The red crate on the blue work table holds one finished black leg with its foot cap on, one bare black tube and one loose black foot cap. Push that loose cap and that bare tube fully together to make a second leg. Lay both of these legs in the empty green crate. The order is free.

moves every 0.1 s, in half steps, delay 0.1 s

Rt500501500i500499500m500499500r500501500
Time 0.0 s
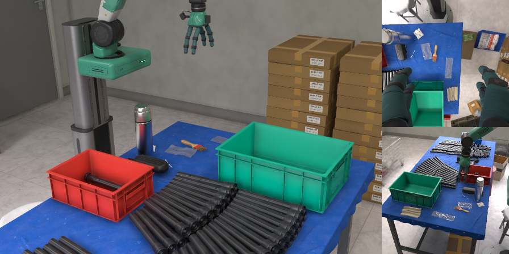C523 R504619745500600500553500585126t518426647i518574647m482574647r482426647e442518766

R490506488t500512500i500488500m500488500r500512500
R475516471
R456528450t500511499i500489499m500489499r500511499
R441536433t500507499i500490499m500490499r500510499
R434540423t500506500i500489500m500489500r500511500
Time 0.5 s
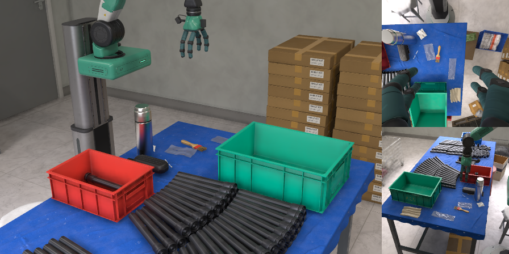C523 R498623738500600500553500585105t518439647i518560647m482560647r482440647e440518764

R431540421t500505500i500488500m500488500r500512500
R431542421t500506500i500488500m500488500r500512500
R431542421500500500500t500507500i500488500m500488500r500512500
R433542421502500498500t500508500i500488500m500488500r500512500
R433542419502500498500t500509500i500488500m500488500r500512500
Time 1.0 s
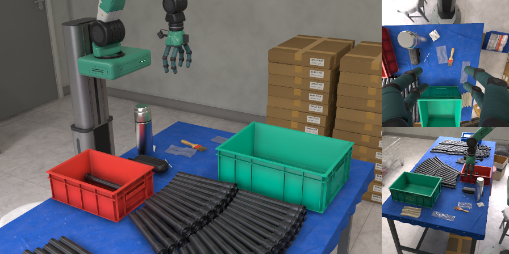C523 R480633718501600501553499585078t518449646i518543647m482543647r482457647e437519753

R431542421504500499500t500509500i500488500m500488500r500512500
R431542421505500497500t500509500i500488500m500488500r500512500
R431542419507500495500t500511500i500495500m500495500r500505500
R431542419509500494500t500512500i500495500m500495500r500505500
R431542419511500494500t500512500
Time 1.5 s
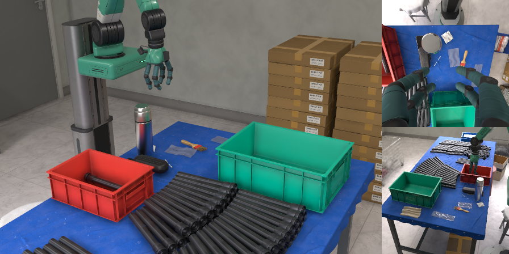C523 R463644697504600507553492585049t518464647i518529647m482529647r482471647e433524737

R433542421511500494500t500504499i500491498m500491498r500509498
R431546421509500494500t500514496i500475492m500475492r500525492
R431548421507500493500t500505499i500493498m500493498r500507498
R433548421507500495500t500513497i500487496m500487496r500513496
R434548423507500497500t500495502i500514504m500514504r500486504
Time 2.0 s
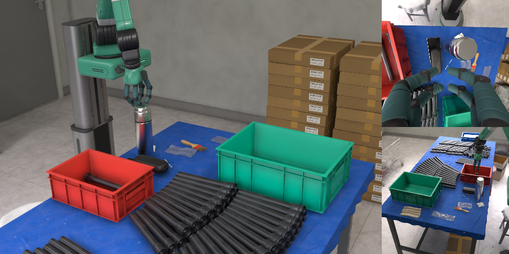C523 R445656677510598516552481583018t518479644i518513643m482513643r482487643e425536716

R434550425r500487504
R434554425502500498500
R434554425
R434554427
R434554425
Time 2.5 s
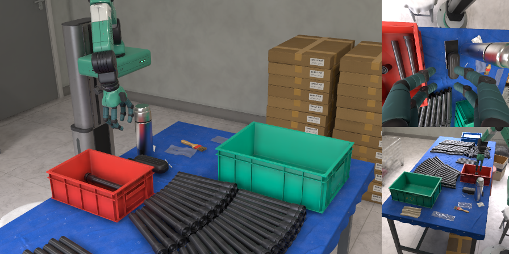C523 R428669658512597520551477583035t518474646i518525646m482525646r482475647e415552699

R436554428
R436556428500500500500
R436556428
R438554428
R442548435500500500500
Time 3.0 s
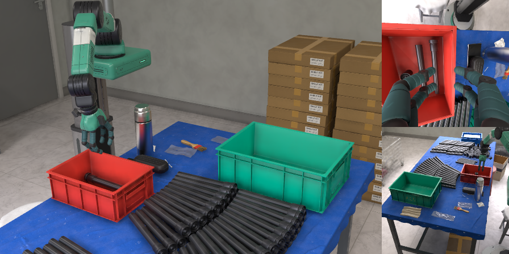C523 R412683639512597521551476583035t518474646i518525646m482525646r482474647e405573687

R453540447
R466528462
R480516478
R492508490
hold
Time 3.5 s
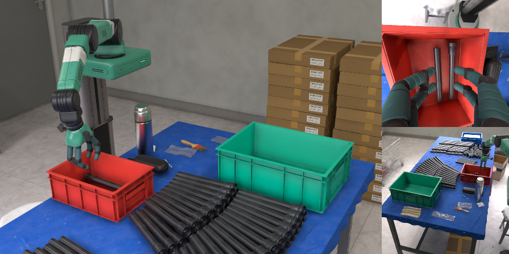C523 R402690629512597521551476583035t518474646i518525646m482525646r482474647e398593682

hold
hold
R500520498r500501499
R501544496t500506499i500491498m500491498r500510497
R501572494t500503500i500498500m500498500r500502500
R499586494t500508498i500488497m500488497r500512497
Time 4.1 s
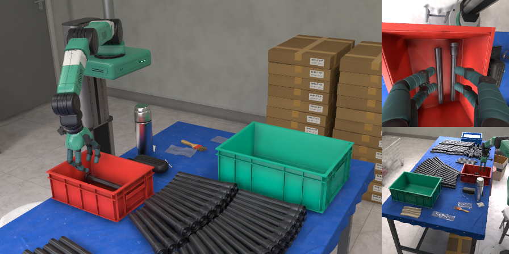C523 R402695629512597521551476583033t518475646i518524646m482524646r482476646e398598682

R499586496t500499501i500502501m500502501r500498501
R500576498i500503501m500503501r500497501
R504558501
R505542505
R503530505
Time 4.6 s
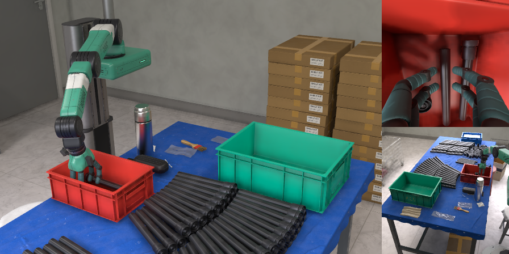C523 R402714628512597521551476583029t518477647i518522646m482522646r482478646e398619682

R501522504
R502514502
hold
hold
Rt500504500i500496500m500496500r500504500
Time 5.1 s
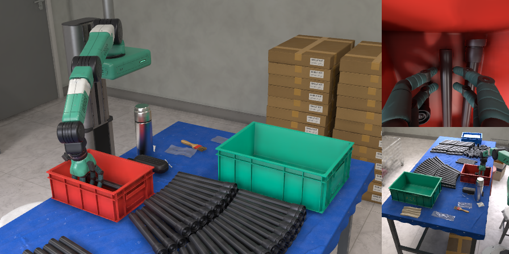C523 R403718628512597520551476583029t519478646i518523646m482523646r482477646e399622683

hold
Ri500496500m500496500r500504500
Ri500496500m500496500r500504500
Rt500498500i500501500m500501500r500504500
Rt500506498i500489496m500489496r500510496
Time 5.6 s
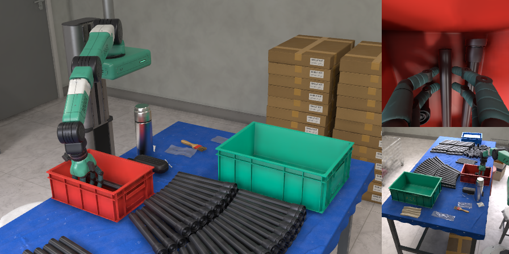C523 R403719628512597520551476583023t519481646i518520647m482520647r482481646e399622683

Rt500515494i500477490m500477490r500521490
Rt500522491i500468484m500468484r500530484
R500498500t500520491m500469485r500530485
R496478497
R493454493502502498500
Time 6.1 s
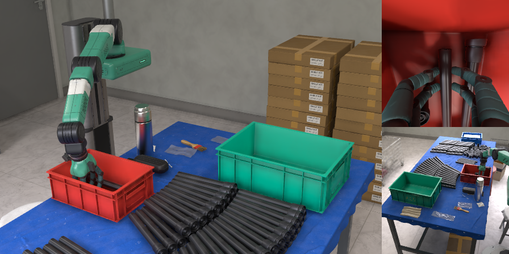C523 R403719629512597521551476583019t519483645i518518646m482518646r482483645e399623683

R491432496505512497500
R491426505511522494500
R490420510516530493500
R487422514518534491500
R487418516518536491500
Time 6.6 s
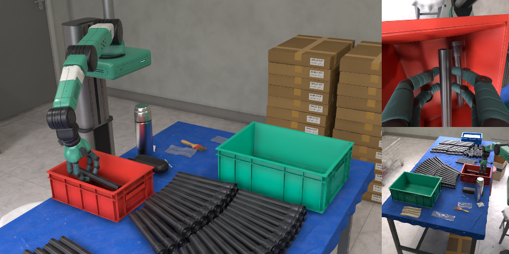C523 R401701629520595526563468571019t519483645i518518646m482518646r482483645e395612682

R489422516518534491500
R489422516518534491500
R489422516518534489500
R489424516520534489500
R491430515520534489500
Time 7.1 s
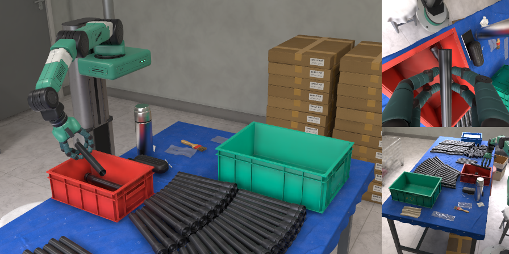C523 R398681633536588531577453543019t519483645i518518646m482518646r482483645e388598683

R492440513520534489500
R492448511522534490500
R492458511524532490500
R493466507524530490500
R493474507524530488500
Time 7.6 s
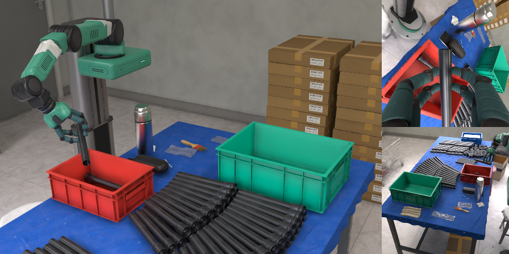C523 R397667637553578534580441509019t519483645i518518646m482518646r482483645e381594685

R495482505524530488500
R495488503525528486500
R497494504525528486500
R495496503525528486500
R495496503527528486500
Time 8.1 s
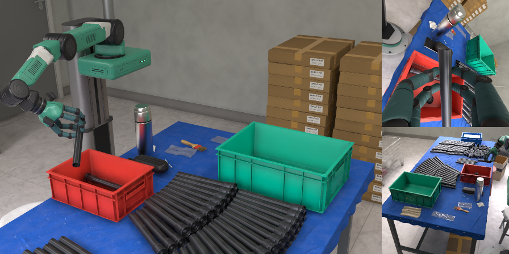C523 R396663638570563534572435475019t519483645i518518646m482518646r482483645e375601686

R497498504527528486500
R498498502524528488500
R495498503524528488500
R497496504525528486500
R497498504527528486500
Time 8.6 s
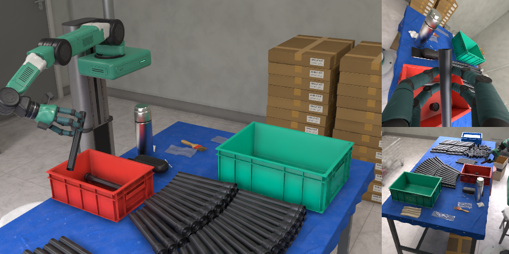C523 R396661638583548527554437444019t519483645i518518646m482518646r482483645e369606687

R497496504526528488500
R497496504524528488500
R495496503524528488500
R495498503525528486500
R497500504527528486500
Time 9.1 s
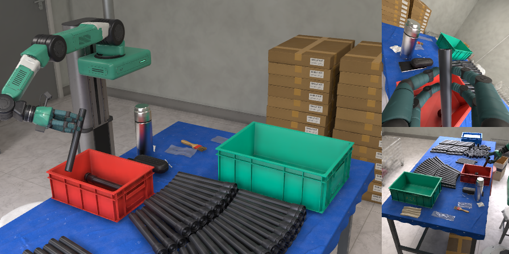C523 R395660639593533514531448420019t519483645i518518646m482518646r482483645e364603690

R495502503527528486500
R496508501527526486500t500520490i500471486m500471486
R494514501525526484500
R492522499525524484500
R492526499526524482500
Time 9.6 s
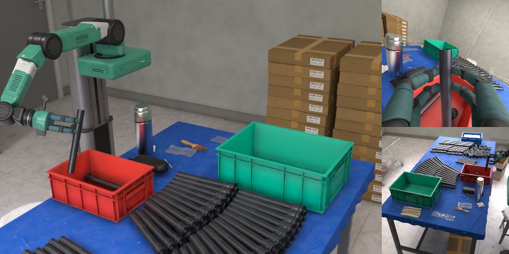C523 R394662638598519497504467406019t519484645i518518646m482518646r482483645e360601692

R492530497526524480500
R491536496528524479500
R489538494526522480500
R491538494524520482500
R493538495521518483500
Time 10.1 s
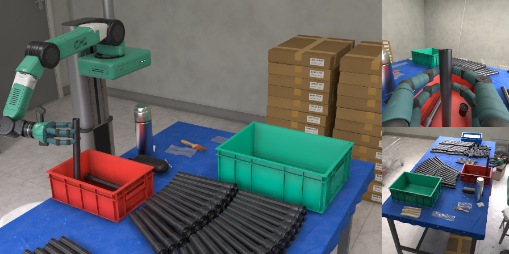C523 R392670637598504480481490402019t519484645i518518646m482518646r482483645e356610694

R494540497514512488500
R498540500
R500526500500502500500
hold
hold
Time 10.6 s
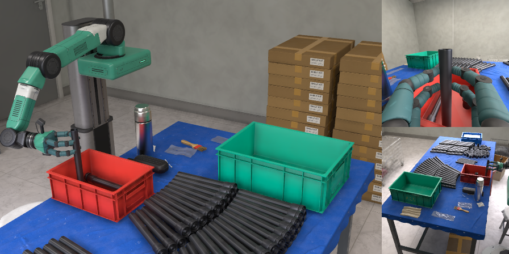C523 R391678636596500474474500404019t519484645i518518646m482518646r482483645e355620695

hold
R500508500
R500516500
R500522500
R500520500
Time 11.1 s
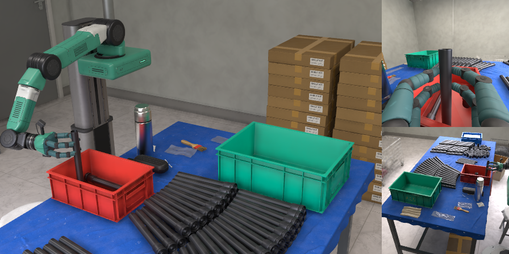C523 R391680636596500474474500404019t519484645i518518646m482518646r482483645e355622695

hold
R500504500
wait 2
Rt500510496i500484494m500484494r500515494
Rt499500500i500499500m500499500r500501500
Rt500498500i500502500m500502500r500498500
Rt500496500i500504500m500504500r500496500
Rt500489500i500510500m500511500r500489500
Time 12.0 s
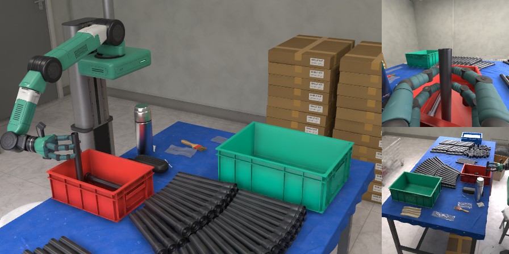C523 R391682636596500473473500404022t518482645i518520646m482520646r482481646e355625696

Rt500488500i500511500m500512500r500488500
Rt500491501i500508501m500508501r500491501
hold
R487500504
R466500508500498502500
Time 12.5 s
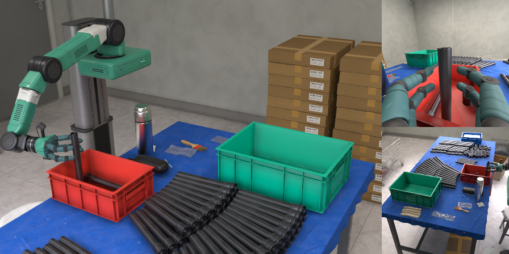C523 R391682636596500474474500404045t519469646i518531647m482531647r482470646e355625696

R456496506496494509500
R466492498492488521500
R481490491489482528500
R488488490486480532500
R488488490486480532500
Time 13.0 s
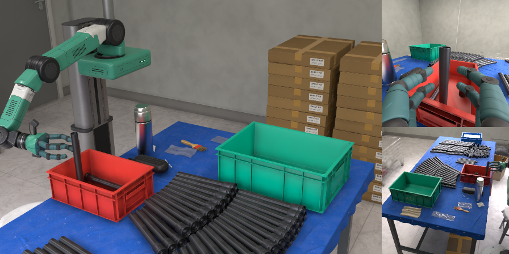C523 R384681637597511481481492402046t519469646i518531647m482531647r482469647e353625697

R488488488486480532500
R488490488486480534500
R490488486486480534500
R492490486486480534500
R497492483486480534500
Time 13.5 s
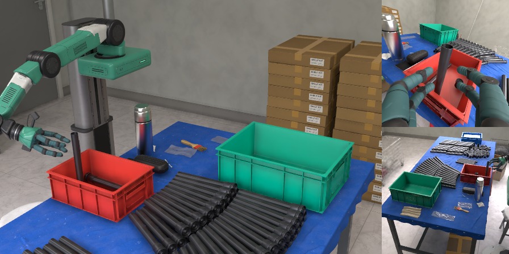C523 R380679634593537495503478403046t519469646i518531647m482531647r482469647e355619695

R499494482488480534500
R503494480488480532500
R506498477486480532500
R510498475486480532500
R515500472486480534500
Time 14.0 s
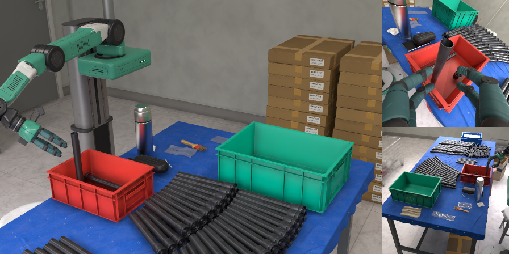C523 R380678630578562504528471408046t519469646i518531647m482531647r482469647e361613691

R517502471486480534500
R521504471486480534500
R524506470486480534500
R530508471486480534500
R534512471486480534500
